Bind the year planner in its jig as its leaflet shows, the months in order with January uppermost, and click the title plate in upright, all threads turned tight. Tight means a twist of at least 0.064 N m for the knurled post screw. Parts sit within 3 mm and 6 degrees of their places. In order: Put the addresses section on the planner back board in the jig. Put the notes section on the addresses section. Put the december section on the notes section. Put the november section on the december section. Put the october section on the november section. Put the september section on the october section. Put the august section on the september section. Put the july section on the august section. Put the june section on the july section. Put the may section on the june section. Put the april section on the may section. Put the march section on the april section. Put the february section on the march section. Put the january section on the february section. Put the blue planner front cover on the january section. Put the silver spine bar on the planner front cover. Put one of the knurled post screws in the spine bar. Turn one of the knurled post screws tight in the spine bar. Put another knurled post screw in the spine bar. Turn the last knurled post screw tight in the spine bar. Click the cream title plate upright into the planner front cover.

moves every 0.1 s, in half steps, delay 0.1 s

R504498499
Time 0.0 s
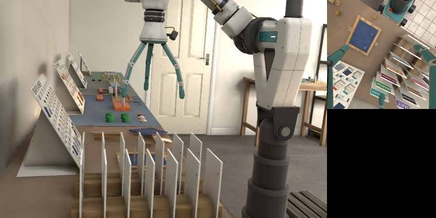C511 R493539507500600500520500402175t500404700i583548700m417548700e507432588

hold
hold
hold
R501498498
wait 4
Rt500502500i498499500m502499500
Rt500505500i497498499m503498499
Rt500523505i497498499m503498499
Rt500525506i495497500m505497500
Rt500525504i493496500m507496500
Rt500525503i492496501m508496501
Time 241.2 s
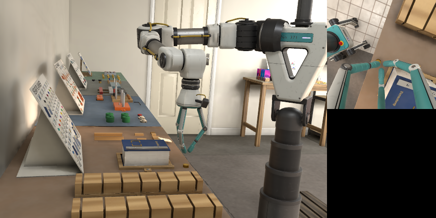C511 R523588528500600500400500496011t500489699i510506699m489506699e487498607

R504478501509508503500t500486470i513508471m487508471
R504466501519516507500t500503481i499500483m501499483e501482456
R504480499531528511500t500500499i501500499m500500499
R504506501543536516500t500509495i491494494m510494494
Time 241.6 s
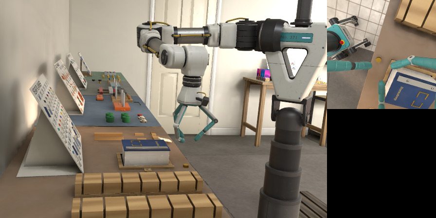C511 R523585529498600506400498502043t500472668i524514668m476514668e487497604

R504532501550542518500t500504499i497498499m503498499
R502546501552544520500t500511494i489494494m511494494
R502556501548538519500t500499502i501501502m498501502
R503560503538532515500
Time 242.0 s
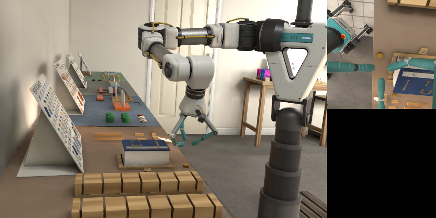C511 R523590530494594534404485523025t500480665i516509665m484509665e489499585

R503546503524520511500
Ri502501501
hold
hold
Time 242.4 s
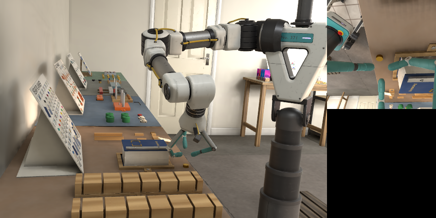C511 R523597532493588548408476531034t500476668i520511668m480511668e493504574

hold
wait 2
R503474503491494497500
R504454505481484493500
R505456509469474489500
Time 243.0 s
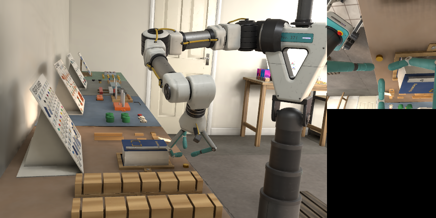C511 R523596532493588547408476531034t500476668i520511668m480512668e493504574

R506478513459464483500
R506498513452460481500
R506510513448458480500
R506526513453462483500
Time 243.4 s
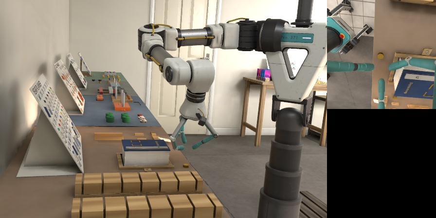C511 R523592532494596526402489517034t500476668i520511668m480512668e488500589

R505536511460468487500
R504530505474478491500
hold
hold
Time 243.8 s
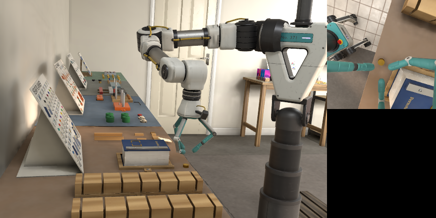C511 R524598532499600502400499499034t500476668i520511668m480512668e487502607

hold
hold
R502498501
R502512501
R503536503e501508498
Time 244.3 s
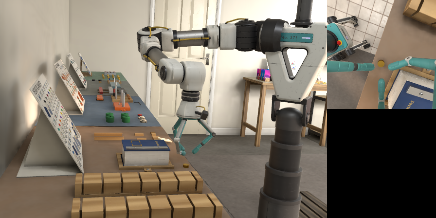C511 R524598532500600500400500497034t500476668i520511668m480512668e487502609

R505554503
R504558501
R502550501
R502536501
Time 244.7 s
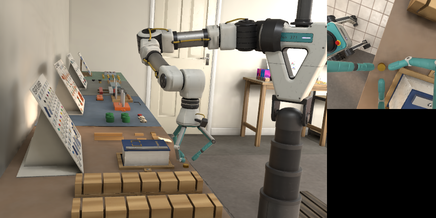C511 R525606532500600500400500497034t500476668i520511668m480512668e487504607

R502522501
hold
hold
hold
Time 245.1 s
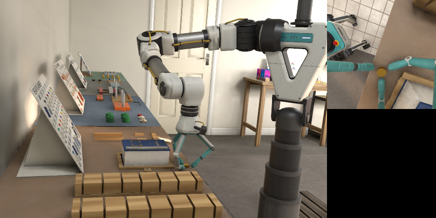C511 R525611532500600500400500497034t500477667i520511668m480512668e487506606

Rt500505500i496498500m504498500
hold
Rt500505500i496497500m504498500
Rt500505500i496497500m504497500
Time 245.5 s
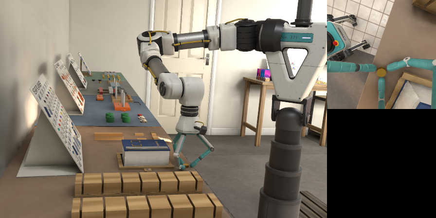C511 R525611532500600500400500497026t500481667i517510668m483510668e487506606

Ri496497500m504497500
Rt500504501i495498500m504497500
Rt500504501i495498500m505498500
Rt500501499i498499498m502499498
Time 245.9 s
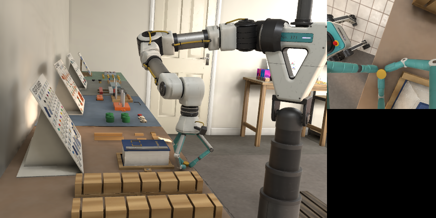C511 R525611532500600500400500497016t500486667i512507668m487507668e487506606

Rt500502497i497497497m503498497
hold
R504492501t500503500i498498500m502499500
R504482501
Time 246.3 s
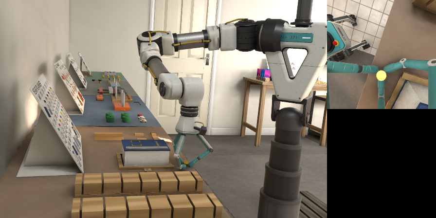C511 R524611532500600500400500497012t500487665i511506666m489506666e487506606

R502464499t500502500
R502444499i497499498
R502428499
R504420501
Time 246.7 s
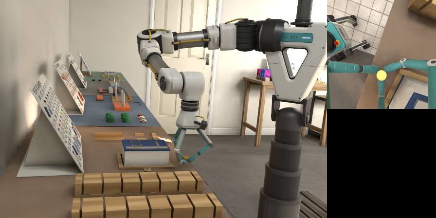C511 R524605532500600500400500497012t500488667i511506667m489506667e487504607

R502418501
R502416501500498500500
R491422499500484500500
R477432499500464500500i499498499m502498499e499470523
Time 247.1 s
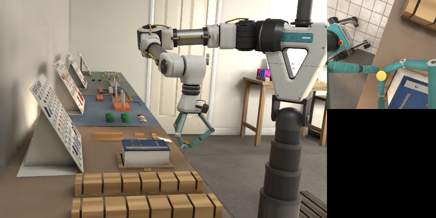C511 R524592532500600499400500496012t500488667i510506667m489506667e487500610

R459452496500442500500e500472521
R448472495502426501500e500482519
R442486495502418501500
R440494495500414500500t500503499i497499499m503498499
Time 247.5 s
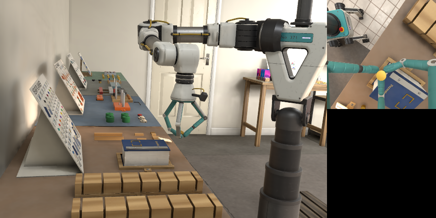C511 R517584531500600500407500464012t500487667i511505667m489506667e487495613

R438496496500414500500t500504498i496498499m504498498
R440496495500414500500
R444504494501418502500
R451518496499430502500
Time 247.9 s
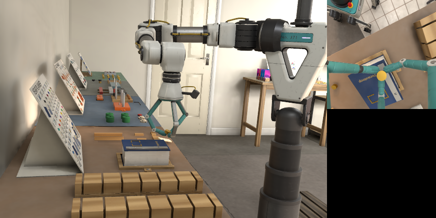C511 R507584531501600500435500424011t500488666i510506667m490506667e487495615

R466524498499448502500i496497498
R481516500
R494506500500486500500t500502500i498498499m502498499
hold
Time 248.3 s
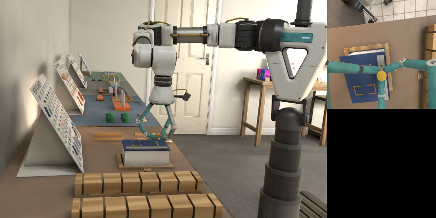C511 R501587530500600500458500409011t500488666i510505667m490506667e487496616

hold
Rt500502498
R501492502
R493470512
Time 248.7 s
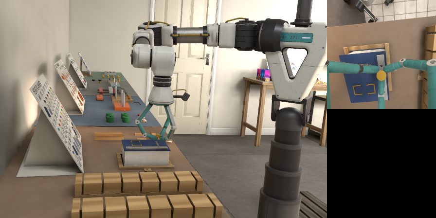C511 R501588530500600500460500408011t500488667i510505667m489506667e487496616

R482450529
R463454551
R450476570
R442496583
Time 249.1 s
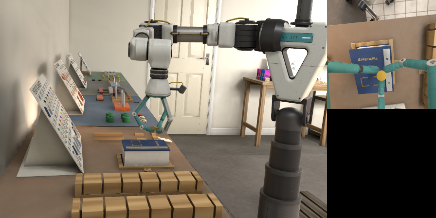C511 R496582535500600500460500409011t500488666i510505667m489505667e487495621

R439506586
R437508586
R437510586
R437508586
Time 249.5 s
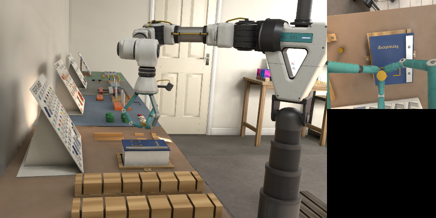C511 R486583549500600500460500408011t500488666i510505667m489505667e491494635

R450506568
R472502540
R490500516
hold
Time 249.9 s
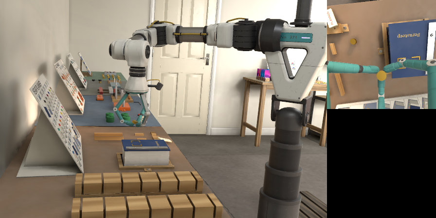C511 R478584560500600499460500408011t500488666i510505667m489505667e494494645

hold
hold
hold
R485518526500516500500
R463538551500532500500
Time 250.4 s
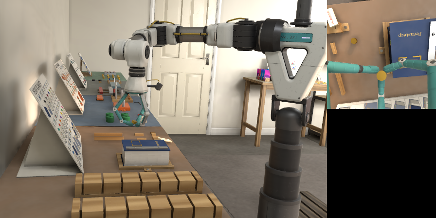C511 R478584560500600500459500409011t500488666i510505667m489505667e494494646

R447556573500544500500
R442560578501548502500
R442562578501550502500
R444562576499548502500
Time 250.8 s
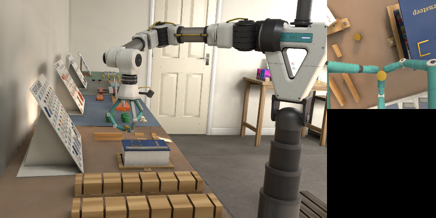C511 R469594571500600500439500421011t500488666i510505667m489505667e497494651

R453562565499540502500
R465560549499530502500
R481554527501518502500
R493544512
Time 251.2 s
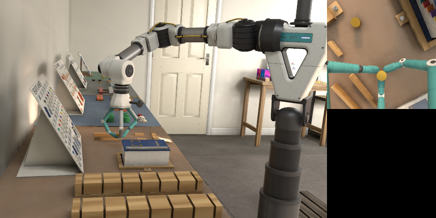C511 R461604581500600500423500437011t500488666i510505667m489505667e498495654

R499534504
R503524503
hold
hold
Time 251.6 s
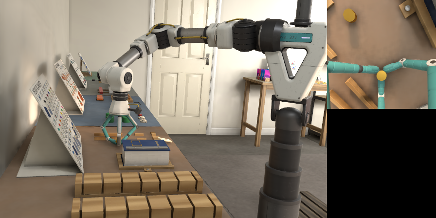C511 R460611582500600500421500438011t500488666i510505667m489505667e498496653

hold
hold
Rt500501500i499500499m501499499
Rt500501500i499500500m501500500
Rt500499500i501500500m499501500
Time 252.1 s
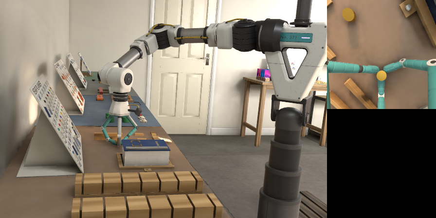C511 R460611582499600500421500438012t500488667i511506668m489506667e498496652

Rt500498500i502500500m498501500
Rt500497500i502501500m498501500
Rt500497500i503502500m497501500
Rt500493500i507505500m494504500
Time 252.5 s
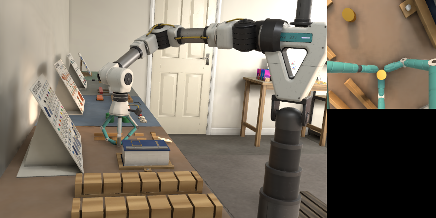C511 R460611582499600500421500438016t500485667i513506668m487507668e498496652

Rt500493501
Rt500496501
Ri501501500
hold
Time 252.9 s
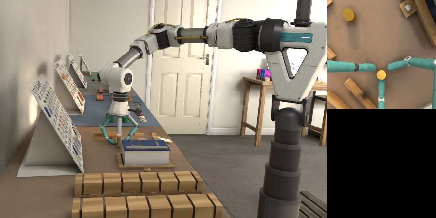C511 R460611582499600500421500438030t500479667i519511668m481511668e498496652

Rt500499501
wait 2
R502498501504500513500
R502496501510500526500t500498500
R502494501515500535500
R500494500516500539500
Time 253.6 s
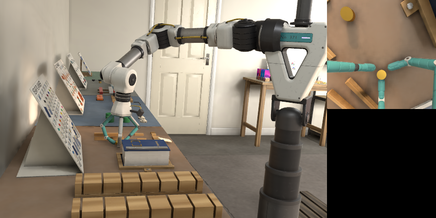C511 R460611583491600503421495438030t500479667i519511668m481511668e498496653

R500494500515500541500
R498496501515500541500t500499501
R498498501515500541500
R498498501516500539500
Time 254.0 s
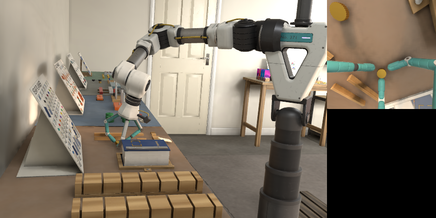C511 R458609583469594512424483437031t500478667i519511667m481511668e497496651

R498500501511500530500t500499502
hold
R501502502
Ri501501501
